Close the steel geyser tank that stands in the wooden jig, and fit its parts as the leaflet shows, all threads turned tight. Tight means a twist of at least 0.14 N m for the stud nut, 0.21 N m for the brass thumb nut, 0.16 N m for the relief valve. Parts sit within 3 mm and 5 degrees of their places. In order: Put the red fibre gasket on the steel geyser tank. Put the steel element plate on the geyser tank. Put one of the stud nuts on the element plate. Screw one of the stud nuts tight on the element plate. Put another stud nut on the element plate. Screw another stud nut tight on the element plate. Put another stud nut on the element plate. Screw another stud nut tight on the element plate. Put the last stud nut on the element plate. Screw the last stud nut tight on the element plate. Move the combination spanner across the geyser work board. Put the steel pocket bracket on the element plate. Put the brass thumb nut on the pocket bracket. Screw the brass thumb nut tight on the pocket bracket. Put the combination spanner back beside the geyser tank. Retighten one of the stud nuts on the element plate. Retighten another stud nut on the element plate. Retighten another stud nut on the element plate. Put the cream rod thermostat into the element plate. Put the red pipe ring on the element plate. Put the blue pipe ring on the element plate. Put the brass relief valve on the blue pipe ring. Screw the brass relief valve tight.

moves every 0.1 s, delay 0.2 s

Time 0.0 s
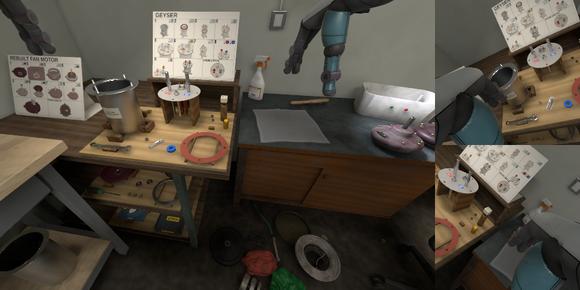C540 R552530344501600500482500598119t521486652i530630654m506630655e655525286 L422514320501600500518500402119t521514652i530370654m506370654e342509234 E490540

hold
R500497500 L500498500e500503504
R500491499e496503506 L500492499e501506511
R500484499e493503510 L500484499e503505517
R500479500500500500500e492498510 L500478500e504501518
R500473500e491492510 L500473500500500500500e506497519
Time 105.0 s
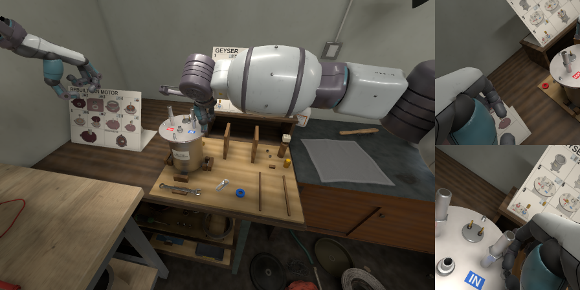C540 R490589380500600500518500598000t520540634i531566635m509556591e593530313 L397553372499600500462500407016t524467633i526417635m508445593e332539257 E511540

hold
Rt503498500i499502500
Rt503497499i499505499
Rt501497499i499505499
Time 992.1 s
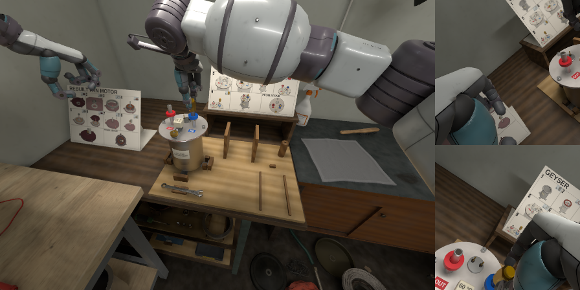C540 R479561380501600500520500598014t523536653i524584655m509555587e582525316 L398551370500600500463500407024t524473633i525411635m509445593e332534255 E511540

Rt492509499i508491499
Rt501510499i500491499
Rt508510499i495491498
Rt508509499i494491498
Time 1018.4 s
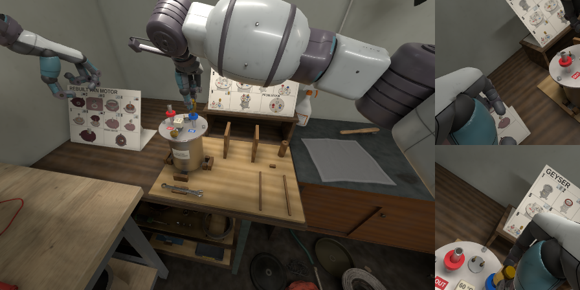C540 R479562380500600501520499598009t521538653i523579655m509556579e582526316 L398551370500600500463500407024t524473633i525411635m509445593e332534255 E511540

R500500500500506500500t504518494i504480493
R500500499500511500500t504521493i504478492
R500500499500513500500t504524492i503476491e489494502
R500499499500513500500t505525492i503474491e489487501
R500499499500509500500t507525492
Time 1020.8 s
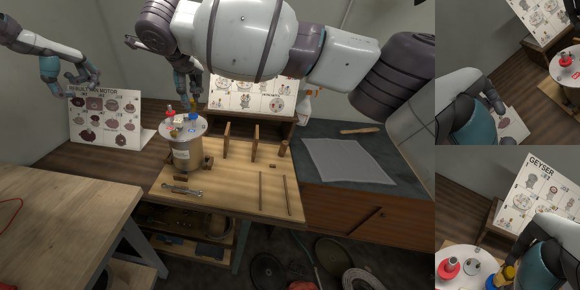C540 R479562380500600501538499592024t520528653i522589654m509554586e577522317 L398551370500600500463500407024t524473633i525411635m509445593e332534255 E511540

Ri500499500m499501504
hold
hold
Rm500500501
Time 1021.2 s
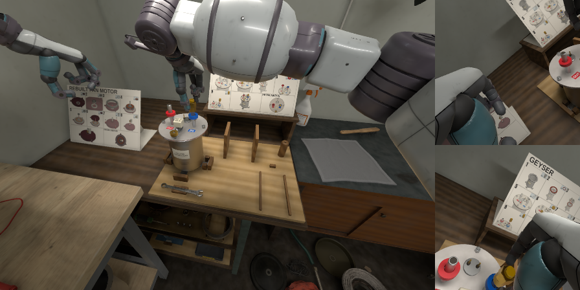C540 R479562380500600501538499592024t521528653i522589654m508554592e577522317 L398551370500600500463500407024t524473633i525411635m509445593e332534255 E511540

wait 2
R500487500t500496500i499504500e498483498 Le500495498
R502476499t501492500i499507500e501466494 Le500495497
R516472493500499500500t500491500i499509500e515468490
R533481487499498500500e533487488
R546487484500496500500i500503500e547495484
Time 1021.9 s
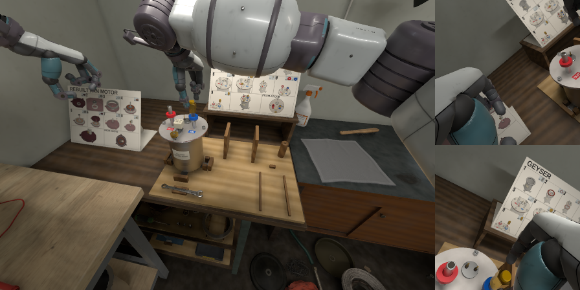C540 R480557381500600501538499592032t521522653i522594655m508554593e579514315 L398553371500600500463500407024t524473633i525411635m509445593e332534255 E511540

R552495482499495500500e553502481
R553497481499495500500e554504478
R552498481499496500500e553504475
R552497481500496500500e551503472
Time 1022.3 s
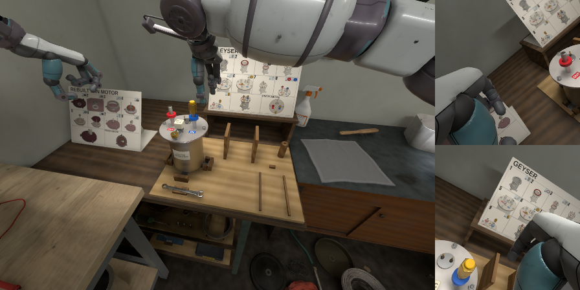C540 R499553373500600501533499594038t521518653i522598655m508554593e600514307 L398552370500600500463500407024t524473633i525411635m509445593e331534255 E511540

R552498480499496500500e550507470
R552497481499496500500e549506467
R553498481499496500500
R553497481499495499500
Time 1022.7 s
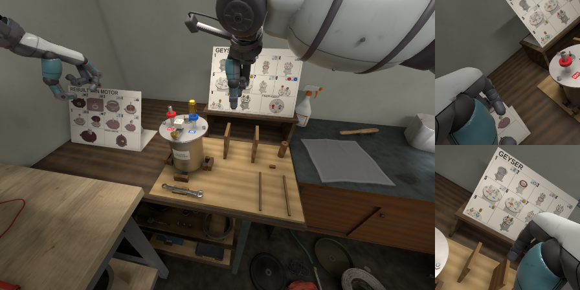C540 R521551365500600501527499596038t521518653i522598655m508554593e623516294 L398552370500600500463500407024t524473633i525411635m509445593e332534255 E511540

R552499481499495499500
R552497481500496500500e541507456
R552498481499496500500e539507454
R552497481499496500500e536514455
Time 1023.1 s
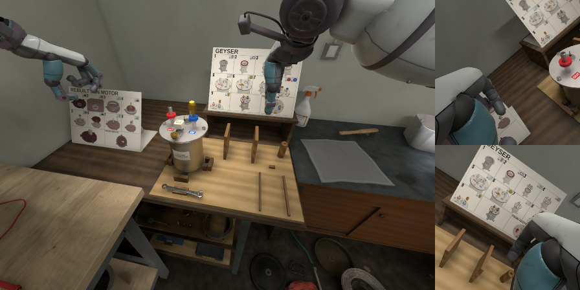C540 R543551357501600501520499598038t521518653i522598655m508554593e641521277 L398553371500600500463500407024t524473633i525411635m509445593e331535255 E511540

R552496481499496500500
R553499481499496500500
R552498481500495500500
R552498481500496500500
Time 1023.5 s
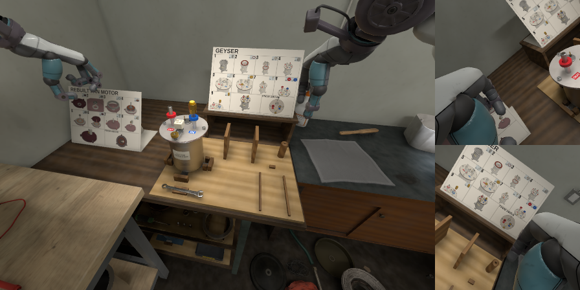C540 R565550349500600500514500599038t521518653i522598655m508554593e656526257 L398553371500600500463500407024t524473633i525411635m509445593e331535255 E511540

R552497481500496500500e521508449
R552497481499496500500e518507449
R552498481499495500500e515507450
R550499482500495500500e512508451
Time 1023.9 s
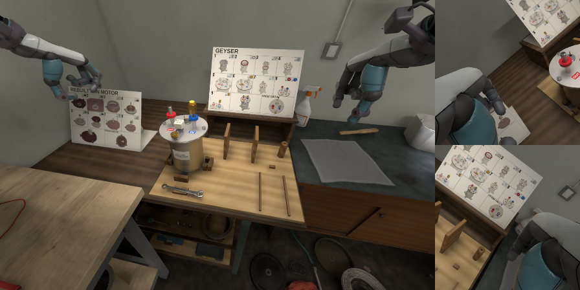C540 R588549341500600500508500600038t521518653i522598655m508554593e665530235 L398553371500600500463500407024t524473633i525411635m509445593e331535255 E511540

R548500482500496500500e508506454
R543502484500496500500
R537504487500497500500
R527509491499498500500
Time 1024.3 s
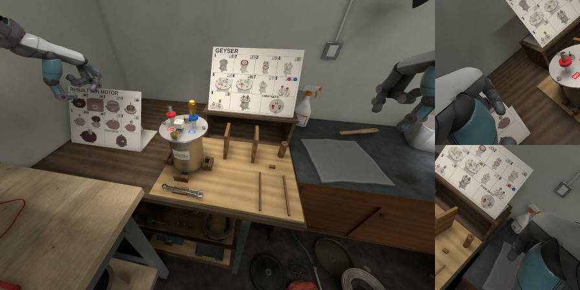C540 R608548333500600500501500600038t521518653i522598655m508554593e669533215 L398552370500600500463500407024t524473633i525411635m509445593e331534255 E511540

R518511494
R508508497
R503503499
R500500500
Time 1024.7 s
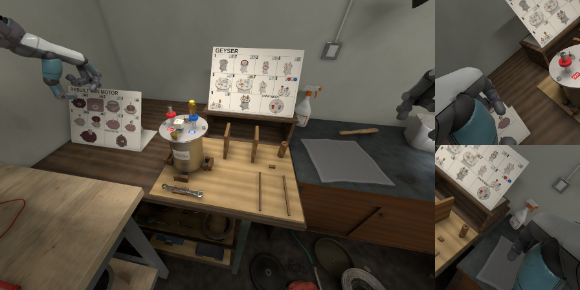C540 R619552330500600500498500600038t521518653i522598655m508554593e670535208 L398552370500600500463500407024t524473633i525411635m509445593e331535255 E511540

hold
hold
hold
hold
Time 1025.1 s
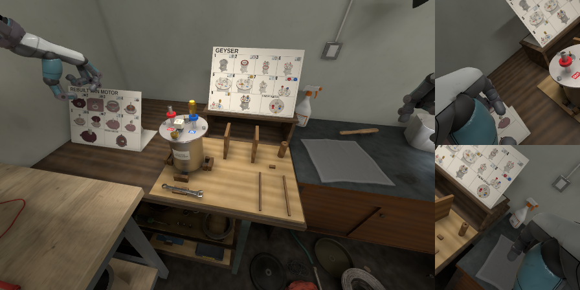C540 R619552330500600500498500600038t521518653i522598655m508554593e670535207 L398552370500600500463500407024t524473633i525411635m509445593e332534255 E511540

hold
hold
hold
hold
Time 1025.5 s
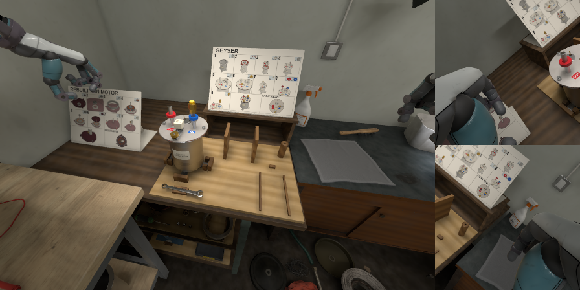C540 R619552330500600500498500600038t521518653i522598655m508554593e670535208 L398552370500600500463500407024t524473633i525411635m509445593e332534255 E511540

done
